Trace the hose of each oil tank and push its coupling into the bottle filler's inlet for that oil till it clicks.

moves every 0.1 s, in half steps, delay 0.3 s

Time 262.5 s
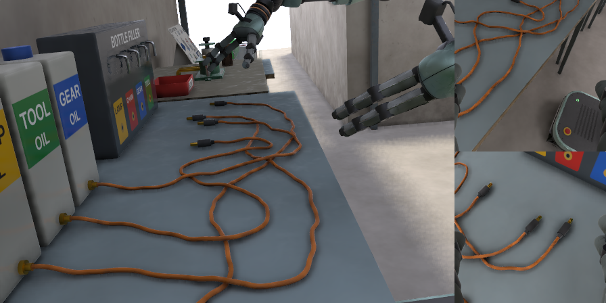C519 R496540538444564447434505575126t500425646i512574647m488574647e607499582 L551540397456553573585500552126t500575645i512426647m488426647e640461354

R502498500 L502498500
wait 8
R504500503502498502500t500501500i500499500m500499500 L502498502
R505502507509492506500t500509500i500491500m500491500 L501498504
R508508512519484509500t500512500i500488500m500488500 L503498507
R511512518532474515500t500511500i500489500m500489500 L502498511
R514518523541466521500t500508499i500490499m500490499 L502498514
R516520525547460524500t500506500i500489500m500489500 L499498518
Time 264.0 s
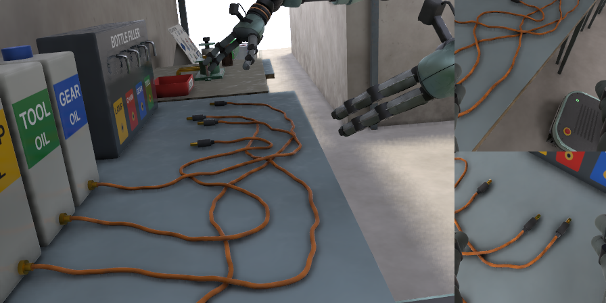C519 R496541539445565448430498571115t500433646i512565647m488565647e607498583 L551540397456553573585500552126t500575645i512426647m488426647e640461354

R518522527551456523500t500506500i500489500m500489500 L500498522
R519522530551452521500t500506500i500488500m500488500 L500498526
R519522530551450521500t500507500i500489496m500489496 L499498530
R517522529551450521500t500508500i500489491m500489491 L499498532
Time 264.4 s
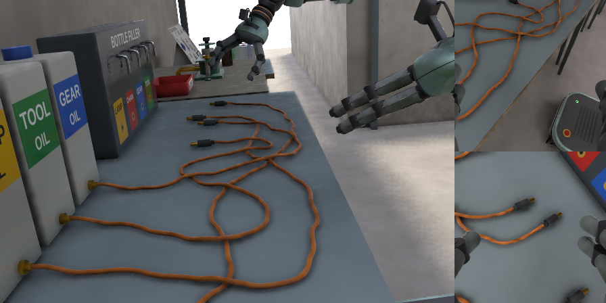C519 R499545544447573456416466543093t500442646i512552647m488552647e608498584 L550540401456553573585500552126t500575645i512426647m488426647e641463355

R519522530550450518500t500508500i500487485m500487485 L498498534
R519522530548448514500t500509497i500489488m500489488 L498498534
R519522532548446514500t500509493i500489493m500489493 L500498536
R519522532549446512500t500509489i500490497m500490497 L500498536
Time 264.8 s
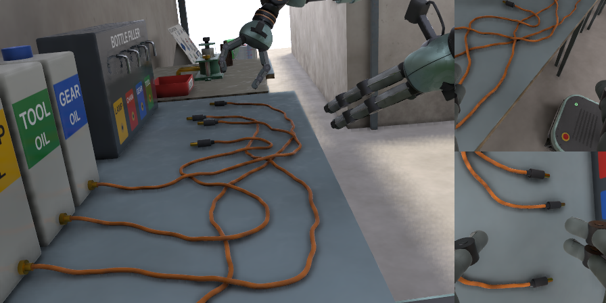C519 R503550551451580466416446495068t500451646i512536638m488536638e610497585 L550540407456553573585500552126t500575645i512426647m488426647e643468358

R521522530549446510500t500512487i500494499m500494499 L498498534
R521520530547444510500t500511490i500495499m500495499 L499498532
R521520530545444508500t500509495i500497500m500497500 L499498530
R521522532546444506500t500506498 L500498526
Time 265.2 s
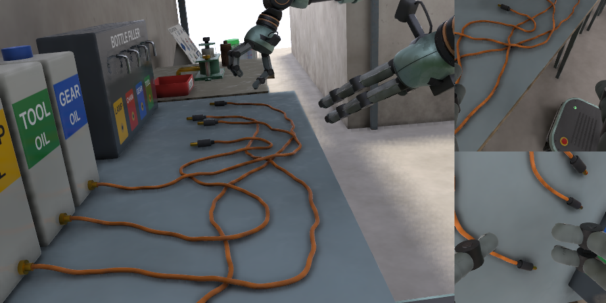C519 R507556558455586477433450445043t500464635i512524631m488524631e611497585 L549540415456553573585500552126t500575645i512426647m488426647e646473363

R521522532546442504500t500505500 L500498524
R519520530540446501500t500505500 L501498520
R518518525536454500500 L499498516
R515514519527466498500 L500498510
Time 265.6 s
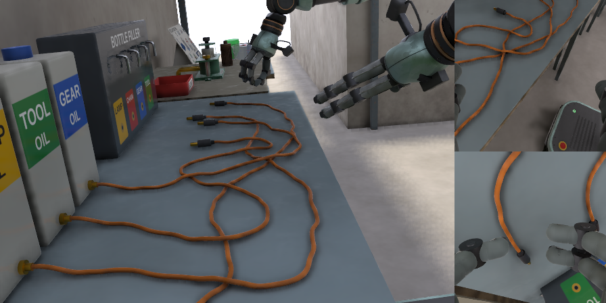C519 R511560564458590488466473410030t500474629i512522631m488522631e613497585 L549540421456553573585500552126t500575645i512426647m488426647e647478368

R512508512518476499500 L501500506
R505502505508488499500
hold
R500498500500500500500 L502498500
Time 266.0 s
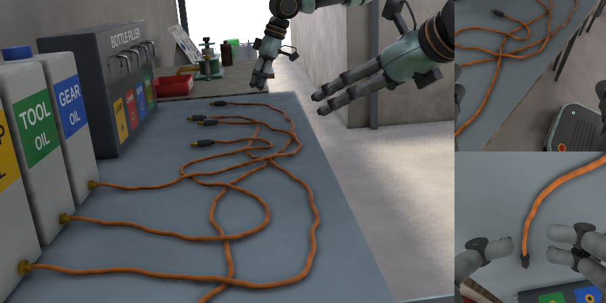C519 R514564569461592496492492401027t500477630i512521631m488521631e614497584 L548540423456553573585500552126t500575645i512426647m488426647e648480370

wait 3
R504498501
L504498501
hold
hold
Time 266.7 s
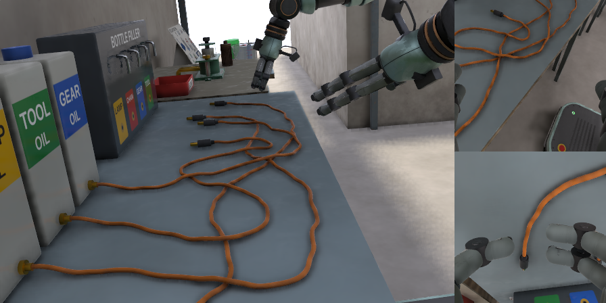C519 R514564569461592497493493400027t500477630i512521631m488521631e614497584 L548540423456553573585500552126t500575645i512426647m488426647e648481371

hold
B502503500
B508511501
B517522503
B526533505
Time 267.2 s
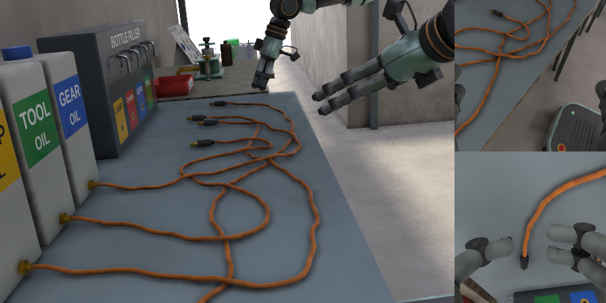C519 R514564569461592497493493400027t500477630i512521631m488521631e614497584 L549539423456553573585500552126t500575645i512426647m488426647e648480370

B533542506
B536546506
B538548506
B536546505
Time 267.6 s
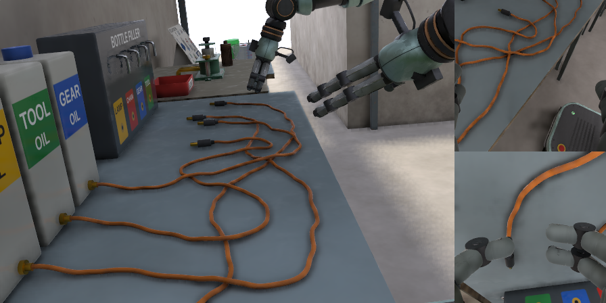C519 R507564558461592496494493400027t500477630i512521631m488521631e605497570 L543539412455553572585501553126t500575645i512426647m488426647e641480357

B533542505
B526533504
B519524504
B509512502
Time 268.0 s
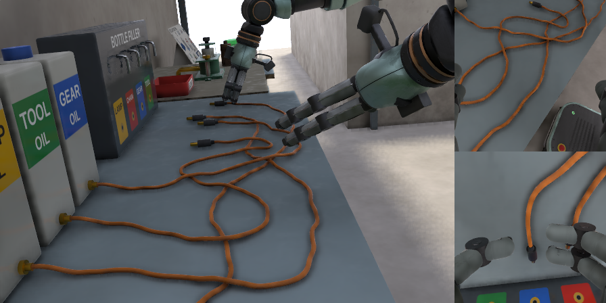C519 R491564533461592496496494400027t500477630i512521631m488521631e590497549 L529540388454552572584500554126t500575645i512426647m488426647e629480336

hold
hold
hold
hold
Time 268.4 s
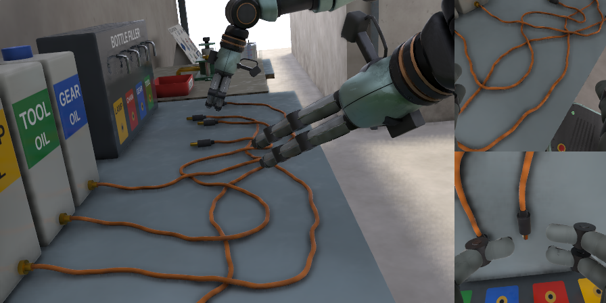C519 R485564522461592496497494400027t500477630i512521631m488521631e585497542 L524540377454552571584499555126t500575645i512426647m488426647e626480329

hold
R497498495
hold
hold
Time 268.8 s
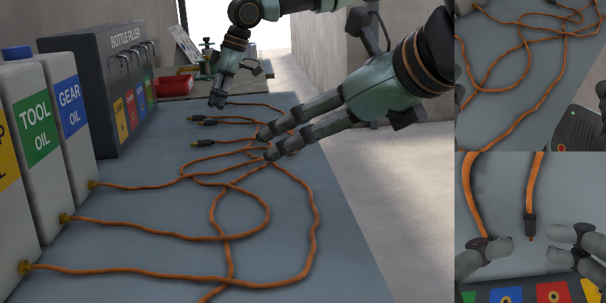C519 R486564524461592495497493400027t500477630i512521631m488521631e585497542 L525539379453553571584500555126t500575645i512426647m488426647e626480329

hold
R497514504
R489530504
R489534502
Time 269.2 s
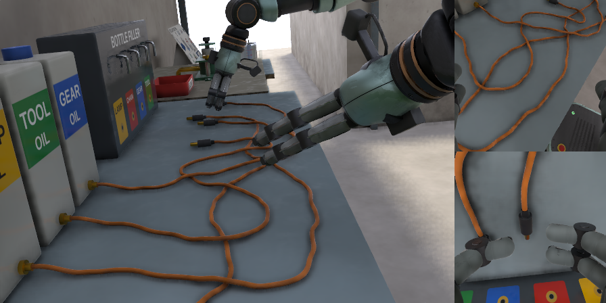C519 R485564523461592495497493400027t500477630i512521631m488521631e585497542 L525540379453553571584500555126t500575645i512426647m488426647e626480329

R491530502
R496524501
R500518502
R502516500
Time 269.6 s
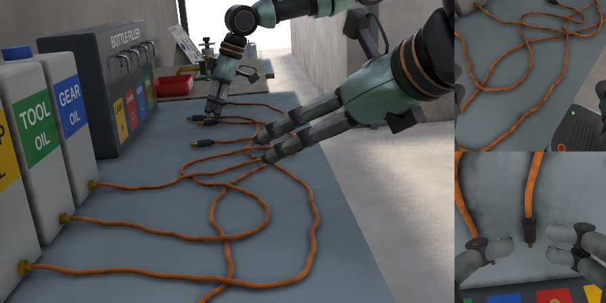C519 R483570524461592495497493400027t500477630i512521631m488521631e583500538 L525540379453553571584500555126t500575645i512426647m488426647e626480329

R502514500
R502508500
hold
hold
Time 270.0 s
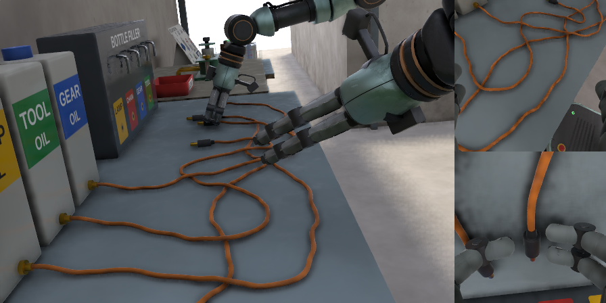C519 R483574524461592495497493400027t500477630i512521630m488521631e582501536 L525539379453553571584500555126t500575645i512426647m488426647e626480329

hold
R502504502i500501502
R502506502
Ri500502502
Ri500502503
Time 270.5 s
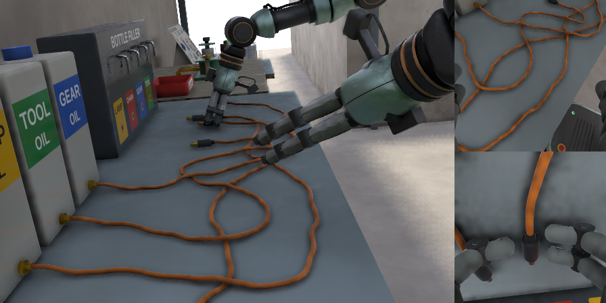C519 R483574524461592495497493400026t500477630i512521629m488521631e582501535 L525539379453553571584500555126t500575645i512426647m488426647e626480329

hold
Ri500503503
Rt500504500i500498503m500496500
Rt500505500i500497502m500495500
Ri500496502m500495500
Rt500503500i500496501m500495500
R503506505t500503500i500496501m500495500
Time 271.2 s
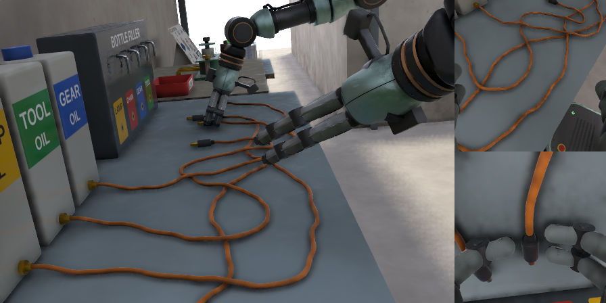C519 R483574523461592495497493400023t500479630i512520629m488520631e582501535 L525539379453552571584500555126t500575645i512426647m488426647e626480329

Rt500503500i500496501m500495500
Rt500503500m500495500
Rt500499500i500497502m500499500
Ri500497502
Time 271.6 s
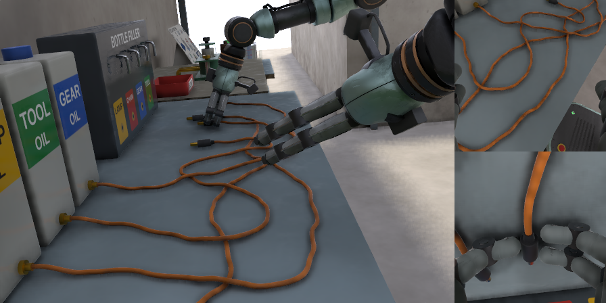C519 R482574523461592495497493400014t500484630i512516629m488514631e582501535 L525540378453552571584500555126t500575645i512426647m488426647e626480329

hold
Ri500497502
Ri500497502
Ri500500502
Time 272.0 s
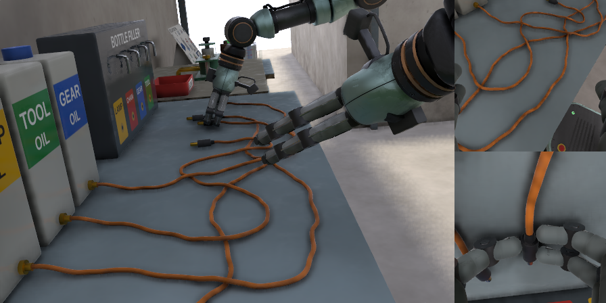C519 R482574523461592495497493400012t500483630i512512629m488512631e582501535 L525539378453552571584500555126t500575645i512426647m488426647e626480329

Rt500511494i500495498m500492496
Rt500520486i500488493m500484490
Rt500525481i500482488m500479486
Ri500481488
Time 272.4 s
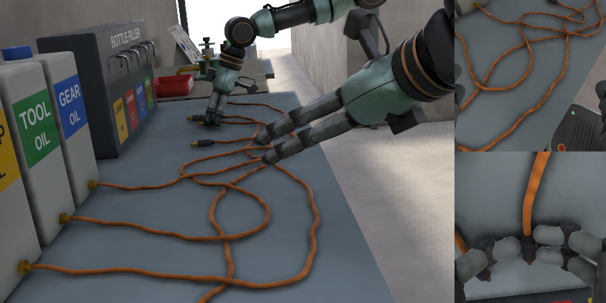C519 R482574523461592495497493400011t500483630i512511629m488512631e582501535 L525540378453552571584500555126t500575645i512426647m488426647e626480329

Rt500525481i500480488m500478485
hold
Rt500524481
hold
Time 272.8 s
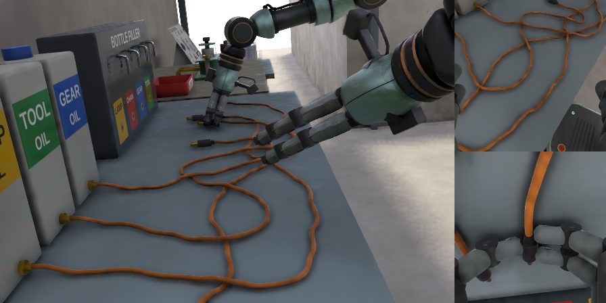C519 R483574523461592495497493400008t500486629i512511629m488512631e582501535 L525539378453552571584500555126t500575645i512426647m488426647e626480329

R504504503
R507486504
R514462503
R512432502t500524481m500477485
R507416507500498502500t500522484i500483489m500479488
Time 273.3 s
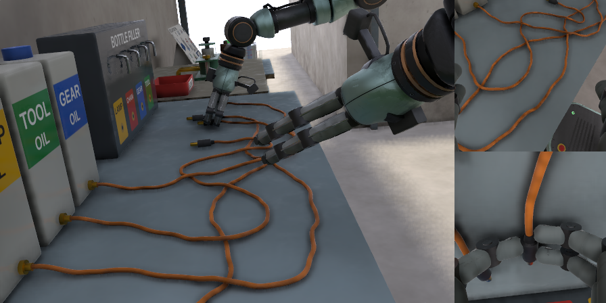C519 R483573524461592495497493400008t500486629i512510630m488512631e582501536 L525540379453553571584500555126t500575645i512426647m488426647e626480329

R476434526500496502500t500521485i500484490m500481489
R444458546500496502500m500480488
R421480555500496502500t500520486i500484490m500481489
R416494554500494502500
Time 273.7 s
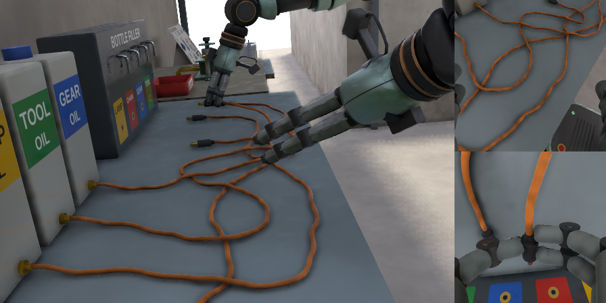C519 R483559526460592495498494400008t500486630i512510631m488512632e582494546 L525539379453552571584500555126t500575645i512426647m488426647e626480329

R419506549
R423514537500496502500t500521485i500483489m500480488
R432524523502498502500t500523482i500481487m500478486
R441532508t500525479i500479485m500476484
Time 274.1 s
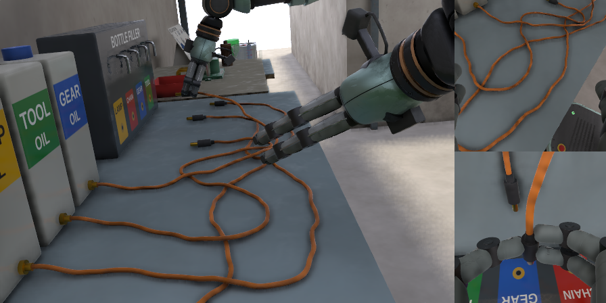C519 R465558537460591493501493400008t500487630i512510631m488512632e568493547 L525539379453553571584500555126t500575645i512426647m488426647e626480329

R455524501t500526478m500475483
R465508499
R484500501t500525480m500476484
Rt500522483i500481488m500478487
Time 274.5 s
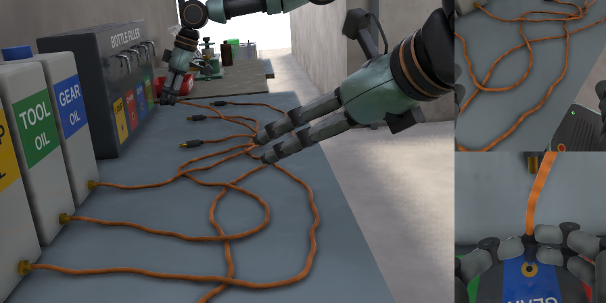C519 R452563540459591493503493400007t500487630i512510631m488513632e554495538 L525540379453553571584500555126t500575645i512426647m488426647e626480329

Rt500520485i500484489m500480488
R502498500
Ri500483489
R494498501498502498500
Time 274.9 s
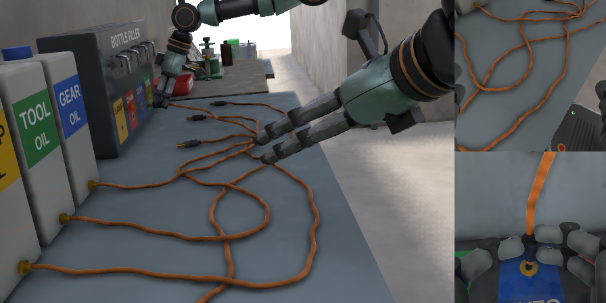C519 R450564540459591493502494400007t500487630i512510631m488512632e552495537 L525539379453553571584500555126t500575645i512426647m488426647e626480329

R487498503499502494500
R485498503
R487498502500502498500
R490498500
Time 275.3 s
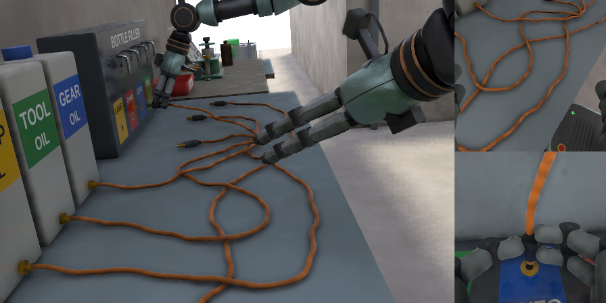C519 R448564540461592493501493400007t500487630i512510631m488512632e549495536 L525539379453553571584500555126t500575645i512426647m488426647e626480329

R488496500
R490498500
R490498500
R490498500500500500500t500522483i500482487m500478486
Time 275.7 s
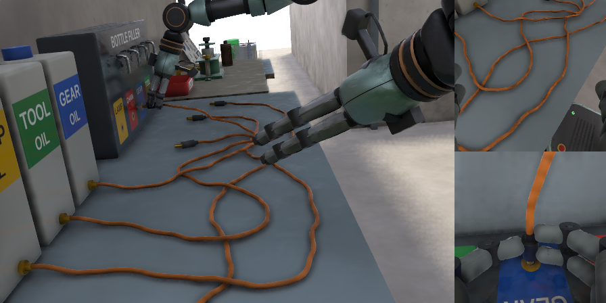C519 R445564541462592493500493400007t500487630i512510631m488513632e545494534 L525539379453553571584500555126t500575645i512426647m488426647e626480329

Rt500524481i500480486m500476485
R494496501t500526478i500478484m500474482
hold
hold
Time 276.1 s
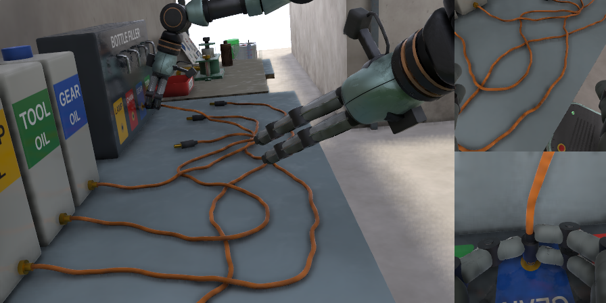C519 R444564541462592494500493400007t500487630i512510631m488513632e543494533 L525539379453553571584500555126t500575645i512426647m488426647e626480329

R492494500
R484494501
R477492502
R469490502
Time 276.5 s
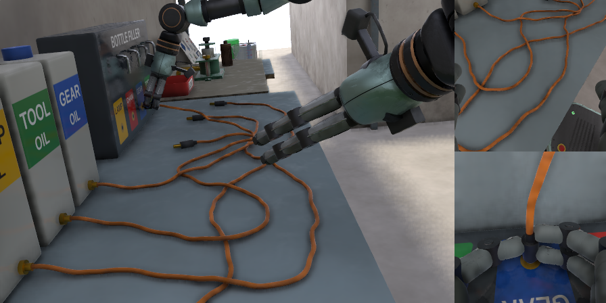C519 R444564541462592493500493400007t500487630i512510631m488513632e543493533 L525539379453553571584500555126t500575645i512426647m488426647e626480329

R463490501
R461488500
R467488501
R469490502
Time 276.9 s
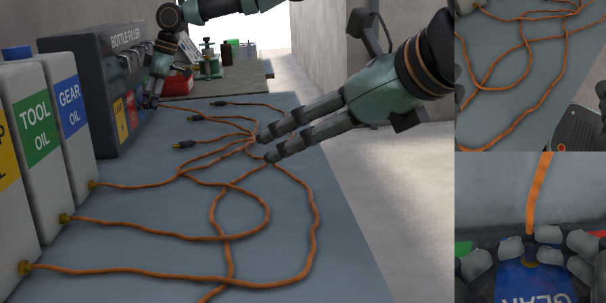C519 R442564541463593493500493400007t500487630i512510631m488513632e539492531 L526539379453552571584500555126t500575645i512426647m488426647e626480329

R477492502
R485494501
R496494501
R504496499
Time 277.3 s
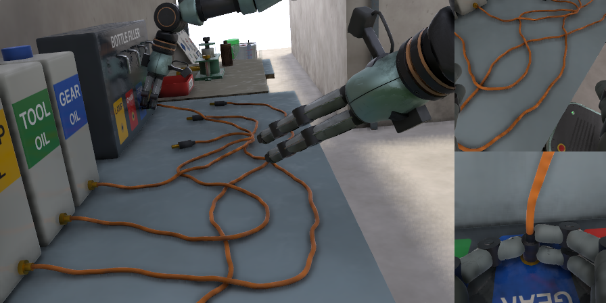C519 R442564541463593494500493400007t500487630i512510631m488513632e539492531 L526539379453552571584500555126t500575645i512426647m488426647e626480329

R504496499
hold
hold
hold
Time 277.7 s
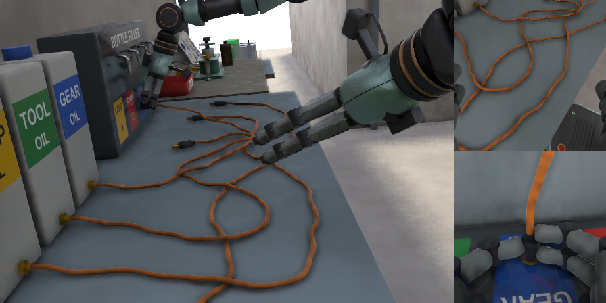C519 R442564541462592494500493400007t500487630i512510631m488513632e541493532 L524540379453553571584500555126t500575645i512426647m488426647e626480329

hold
Rt500524481i500480486m500476484
Rt500513490i500490493m500487491
Rt500500498i500503498m500500497
Rt500494500i500507499m500505498
Rt500494500i500508499m500506498
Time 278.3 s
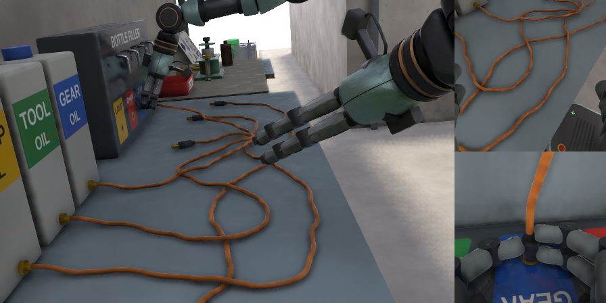C519 R442564541462592494500493400007t500487630i512510631m488512632e542493532 L525540379453553571584500555126t500575645i512426647m488426647e626480329

Rt500495500
Rt500498500i500503501
R502500500i500500501m500500501
Rt500501500
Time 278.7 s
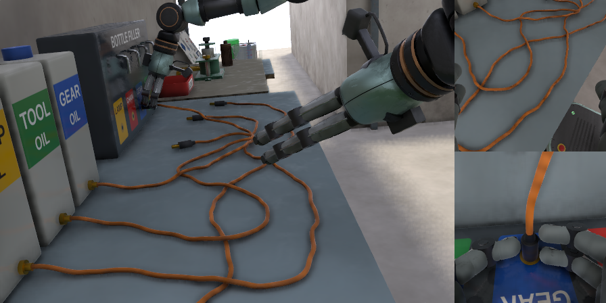C519 R442563541462592493500493400019t500481630i512517630m488517630e542493532 L525539379453553571584500555126t500575645i512426647m488426647e626480329

Ri500499500
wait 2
R510476502t500496500i500504500m500504500
R524458501
R551454500
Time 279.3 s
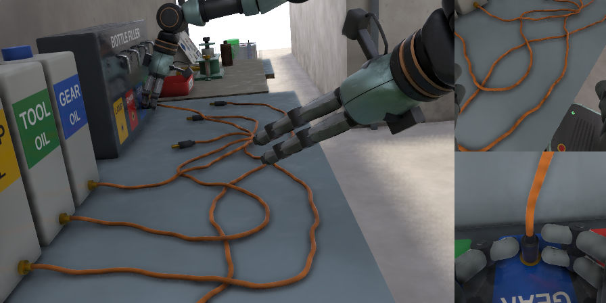C519 R442564541462592494500493400019t500481629i512518631m488518631e542493532 L525539379453553571584500555126t500575645i512426647m488426647e626480329

R576468495
R593492492500498502500
R598520489
R596532489500498502500
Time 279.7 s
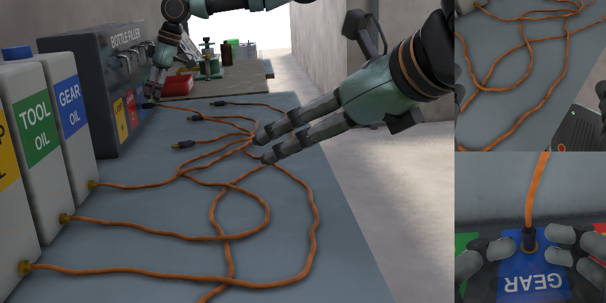C519 R449557540462592494500494400026t500478629i512521631m488521631e554494540 L525540379453553571584500555126t500575645i512426647m488426647e626480329

R584530490
R565524493500498500500
R544516495
R523506498
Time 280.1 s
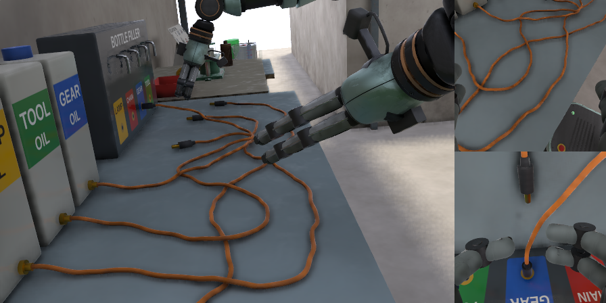C519 R470560538461592494502494400027t500478629i512521631m488521631e572493548 L525539379453553571584500555126t500575645i512426647m488426647e626480329

hold
R500498500
hold
R500502500
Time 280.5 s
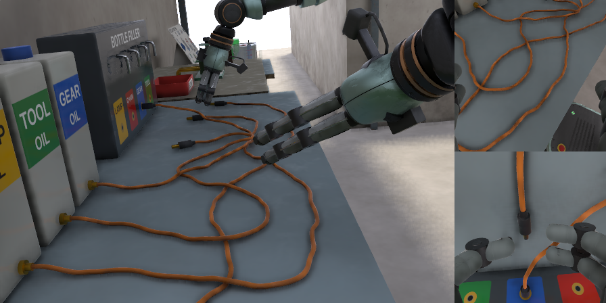C519 R477563537461592493502494400027t500478629i512521631m488521631e577492550 L525539379453553571584500555126t500575645i512426647m488426647e626480329

R496516501500498500500
R489530502500496502500
R487536503500496502500
R489532504500496500500
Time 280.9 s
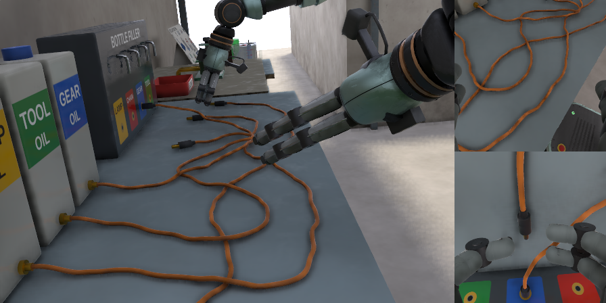C519 R477564538461592493502494400027t500478629i512521631m488521631e576492549 L525539379453553571584500555126t500575645i512426647m488426647e626480329

R494526501
R500520502
R502518500
R502516500
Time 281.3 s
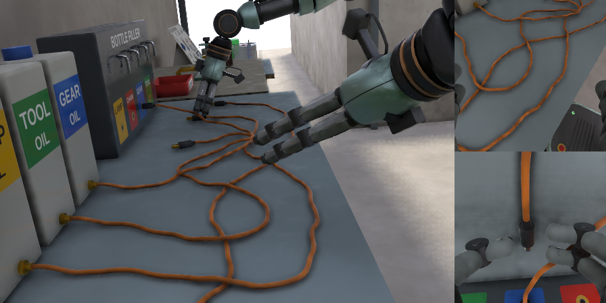C519 R474571538461592492505493400027t500478629i512521631m488522631e573496544 L525539379453553571584500555126t500575645i512426647m488426647e626480329

hold
R504508503
Rm500500499
Rt500507500i500497502m500495500
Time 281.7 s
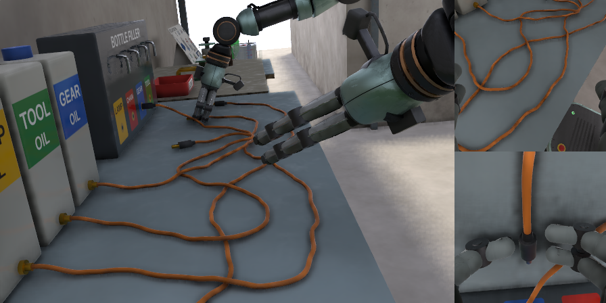C519 R474574538460591492505493400026t500478629i512521629m488521631e572497543 L525539379453552571584500555126t500575645i512426647m488426647e626480329

Rt500506500
Rm500495500
Rt500503500i500497502m500495500
Ri500497502m500495500
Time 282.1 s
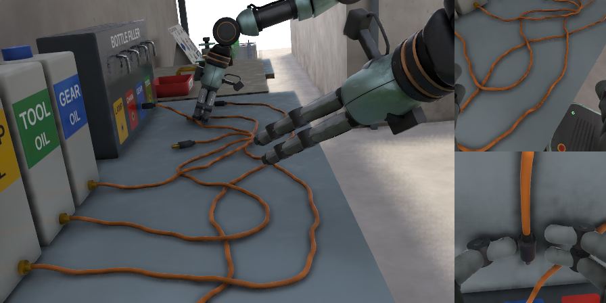C519 R474574538461591491505493400020t500482629i512519629m488519631e572497543 L525540378453552571584500555126t500575645i512426647m488426647e626480329

Rt500502500i500497502m500495500
Rt500503500i500497502m500495500
Rt500498500i500497502m500500499
Ri500497502m500500499
